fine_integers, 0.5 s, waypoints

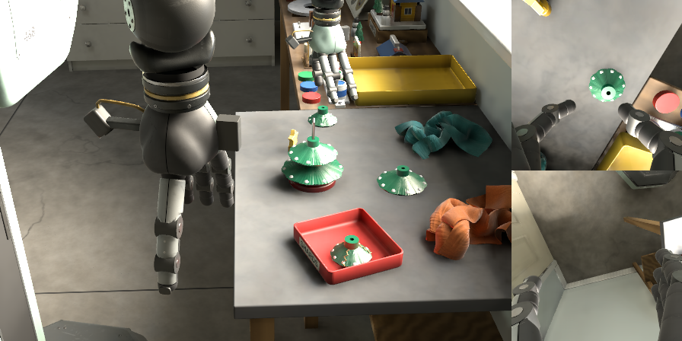R 492 -436 1056, 0 0 -100, 0 100 0, 126, tips 0 -75 145, 23 74 147, 0 74 147, -23 74 147. L 548 456 842, 0 -1 -100, -50 86 -1, 49, tips 0 34 145, 23 -102 130, 0 -32 146, -23 -102 130. Camera 675 -987 1461, -17 85 -50, 98 19 -2
49190,-43639,105640,-2,-31397,-12,12610,0,-7531,14509,2303,7363,14674,0,7363,14674,-2303,7363,14674,54810,45627,84216,8166,-30334,124,4868,0,3422,14453,2303,-10229,12950,0,-3216,14626,-2303,-10201,12955

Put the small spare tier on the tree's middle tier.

49207,-43738,105598,11,-31396,-26,12610,0,-7529,14510,2303,7360,14675,0,7360,14675,-2303,7361,14675,54366,48067,81606,8165,-30236,111,4889,0,3437,14447,2303,-10221,12958,0,-3230,14621,-2303,-10231,12929
